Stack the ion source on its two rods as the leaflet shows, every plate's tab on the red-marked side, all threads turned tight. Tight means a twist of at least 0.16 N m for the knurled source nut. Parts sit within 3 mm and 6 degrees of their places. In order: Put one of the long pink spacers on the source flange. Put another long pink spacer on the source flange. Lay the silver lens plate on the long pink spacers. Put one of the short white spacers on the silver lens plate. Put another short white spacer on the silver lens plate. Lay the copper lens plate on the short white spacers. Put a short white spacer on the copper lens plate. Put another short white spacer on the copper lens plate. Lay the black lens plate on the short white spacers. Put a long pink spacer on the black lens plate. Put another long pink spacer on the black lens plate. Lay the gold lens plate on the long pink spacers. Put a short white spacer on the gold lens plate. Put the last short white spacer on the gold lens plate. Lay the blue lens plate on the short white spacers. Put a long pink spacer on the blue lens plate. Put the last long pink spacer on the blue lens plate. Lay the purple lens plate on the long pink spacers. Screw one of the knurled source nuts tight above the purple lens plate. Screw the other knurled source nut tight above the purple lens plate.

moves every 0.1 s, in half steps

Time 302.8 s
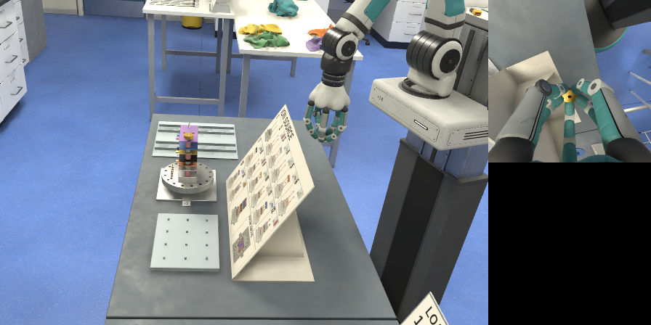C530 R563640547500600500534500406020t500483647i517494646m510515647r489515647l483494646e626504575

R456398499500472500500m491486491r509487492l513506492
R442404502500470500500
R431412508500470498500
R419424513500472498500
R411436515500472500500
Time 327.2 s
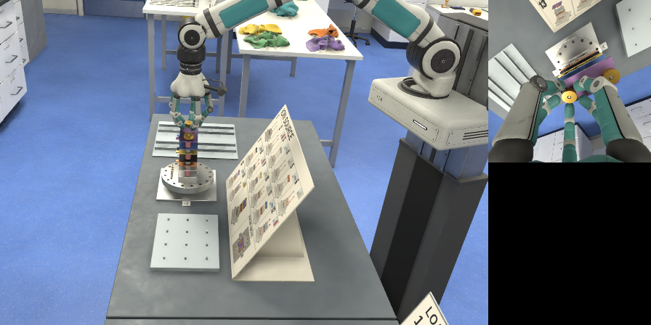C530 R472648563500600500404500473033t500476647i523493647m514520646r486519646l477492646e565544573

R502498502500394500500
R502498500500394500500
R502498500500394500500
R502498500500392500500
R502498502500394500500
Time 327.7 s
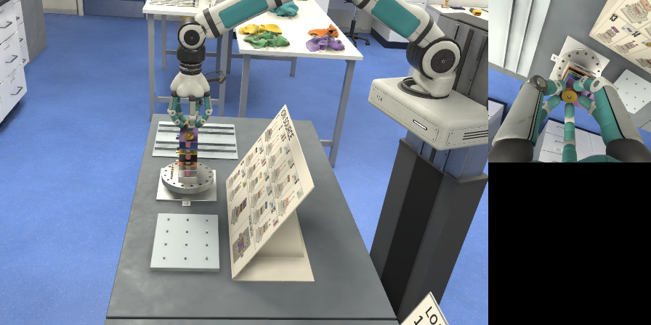C530 R472648563500600500470500405033t500476647i523493647m514520646r486519646l477492646e565544573

R502498502500394500500
R502498502500394500500
R502498500500394500500
R502498500500394500500
R504498500500394502500
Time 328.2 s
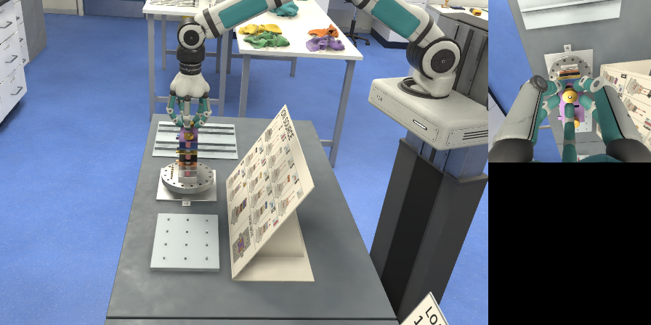C530 R472648563500600500563500422033t500476647i523493647m514520646r486519646l477492646e564544573

R504498502500394502500
R502498502500394500500t500501499
R502498500500422500500t500504499i496501499m499498500r502497500l503501500
R502498500500464500500t500505500i495502500m498497500r503496500l504501500
hold
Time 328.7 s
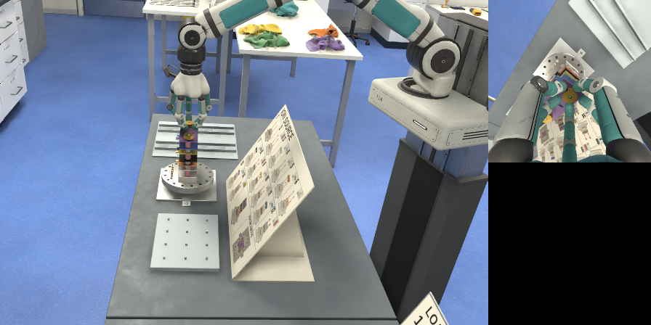C530 R472648563500600500599500485030t500478646i521493646m514519646r486518647l478493646e565544573

Rt500504500i496502500m498497500r503496500l504502500
R502498502500530500500t500505500i500500499m498497500r503496500l504502500
R502498500500572500500t500501500i500500499m498497500r501500500l504502500
R502500500500598500500t500499500m497496501l501500500
R502500502500604500500t500504498i494502498m498497498r503494497l504501498
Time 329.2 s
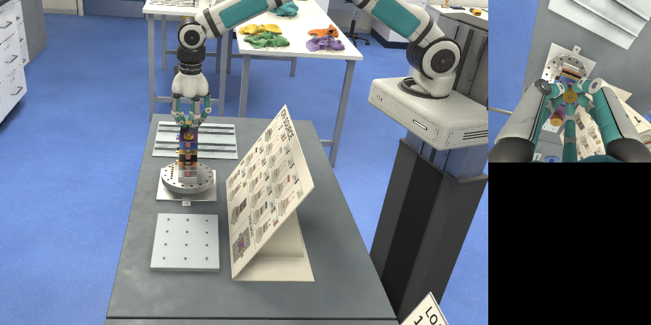C530 R472648563500600500589500454023t500481647i520493647m512516647r489516647l482495647e565544573

R502498502500606500500t500509496i488504495m494493495r506489494l509502495
R502498502500606500500t500514493i484505492m491489491r509485491l515504491
R502498500500606500500
R502496500500606502500m491489492l514503492
R502496500500606502500t500512494
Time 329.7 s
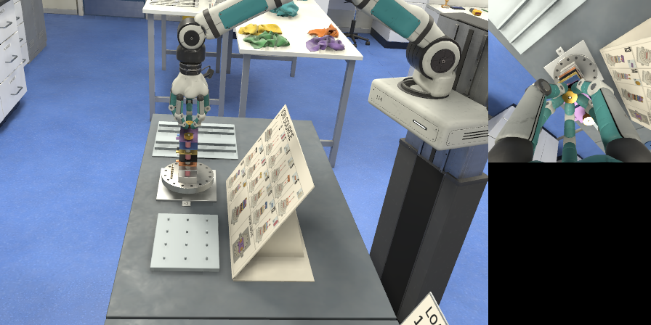C530 R472649563500600500501500400020t500482647i517494646m511515646r489515647l483495646e565544573

R502496500500606500500
R502496500500606500500
R502496500500606500500
R502496500500606500500
R502496500500606502500
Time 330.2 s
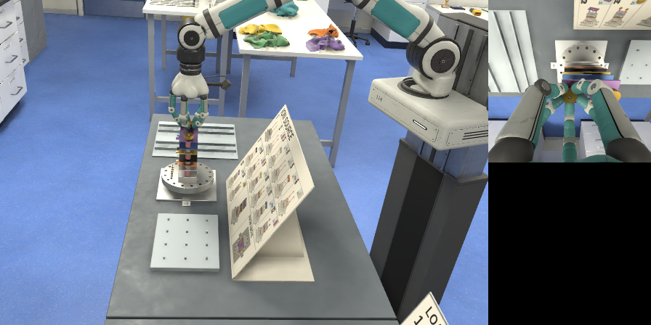C530 R472649563500600501417501444020t500482647i517494646m511514646r489514647l483495646e565544573

R502496500500606502500
R502496500498606500500
R502496500498606500500
R502496500500606500500
R502496500500606500500i486504493m490490493r510488492l514502493
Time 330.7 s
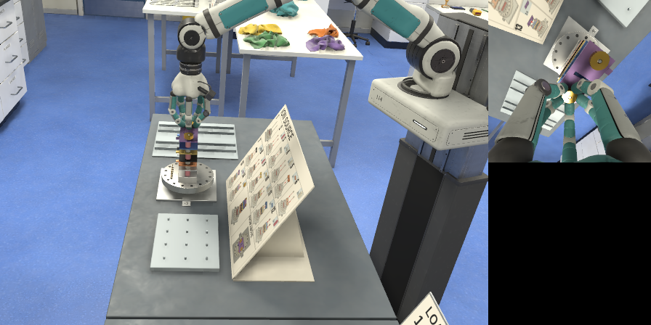C530 R472649563500600500404500529020t500482647i517494646m511514646r489514647l483495646e565544573

R502496500500606502500
R502496500500606502500
R502496500500606500500
R502496500500606500500
R502496500500606500500
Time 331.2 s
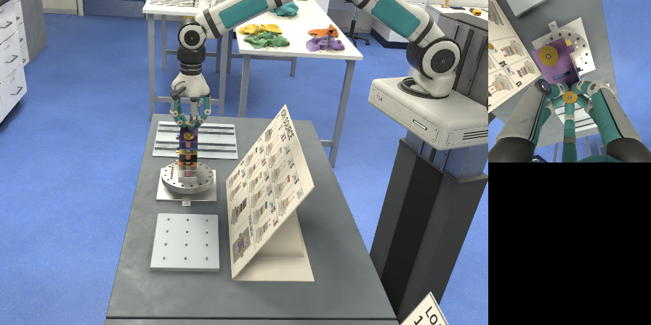C530 R472649563500600500481500598021t500482647i517495646m511515646r489515647l483495646e565544573

R502496500500606500500
R502496500500606500500
R502496502500606500500t500512493i486502492m490489491
R502496502500606500500
R502496500500606500500
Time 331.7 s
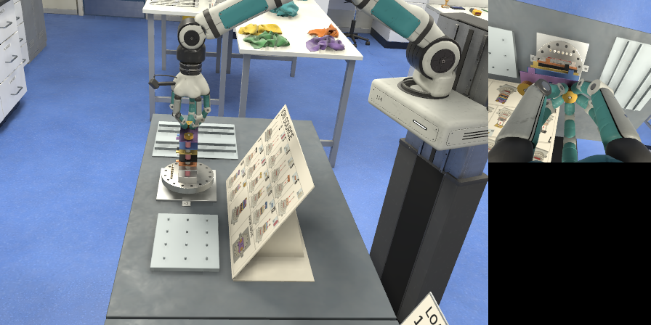C530 R472649563500600500571500570020t500482647i517494646m511515646r489515647l483495646e565544573

R502496500500594500500
R502496500500554500500
hold
hold
R502496502502500500500t500511495i487502494m491490493r509488493l512502494
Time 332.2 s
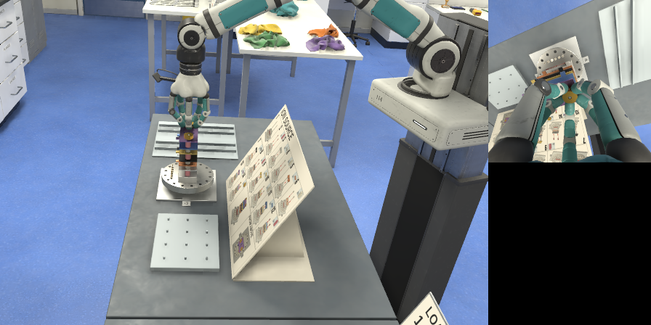C530 R472649563500600500594500534021t500482646i517494646m511515646r489515647l483495646e565544573

Rt500505498i494501498m496495497r504495497l506501498
R502496500500502502500t500499500i501500500m501500500r501500500l501500500
R502496500500494502500m500501500r500501500l499500500
R502496502500458500500m500501499
R502498502500418500500t500500499i500500499m500501499r499501499l499499499
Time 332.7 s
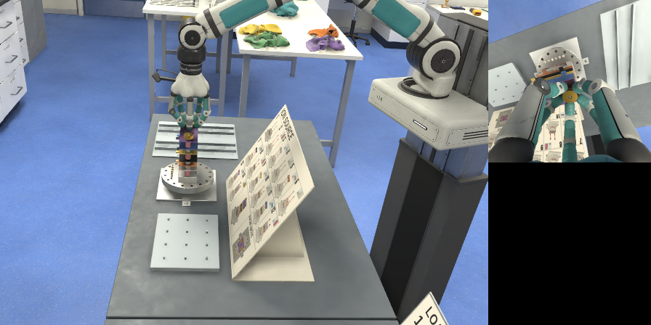C530 R472648563500600500589500545024t500480647i519494647m512517646r488517648l481494647e565544573

R502498502500398500500t500498499i501499499m501501499r499501499l498499499
R502498500500394500500t500495500i504498500m503503500r498503499l496499499
R502498500500394500500r498503500
R504498500500394500500i502499500m501501500
R504498502500394500500i501500500m500500501l499500501
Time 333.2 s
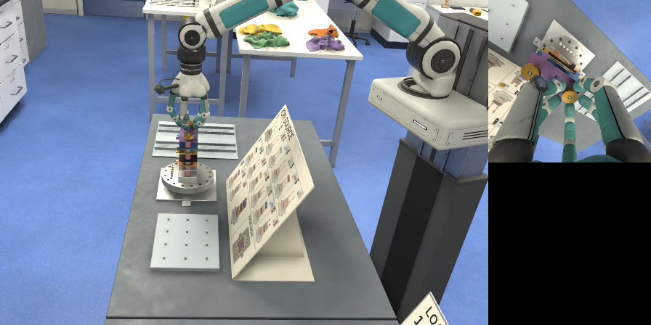C530 R472648563500600500514500599032t500476647i522493646m514519646r486519647l478493646e565544573

R502498502500394500500m500500501
R502498502500394500500
R502498500500394500500
R502498500500394500500
R502498500500394500500
